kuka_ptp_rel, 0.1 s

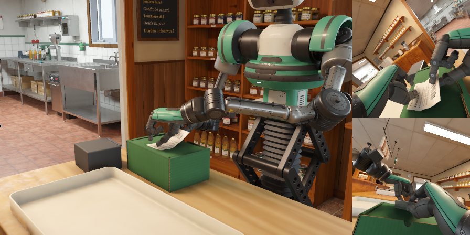R joints 8 21 -43 109 105 38 -68, 516 -21 124, 83 36 -43, 53 -26 81, 0, tips 16 43 124, 18 52 125, 7 45 63, -10 43 56, -22 41 51. L joints 51 20 -45 72 88 -48 -48, 597 -24 115, 19 -42 -89, -36 81 -46, 4, tips 15 -34 124, 15 -62 125, 6 -43 75, -9 -40 66, -21 -39 60. Torso joints 334. Base. Camera 1179 751 403, -63 -74 -22, -76 65 0

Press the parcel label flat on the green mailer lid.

L: PTP_REL {A1 -0.13, A2 -0.04, A3 0.02, A4 -0.12, A5 0.05, A6 0.06, A7 -0.22}
L: GRIP(6.3)
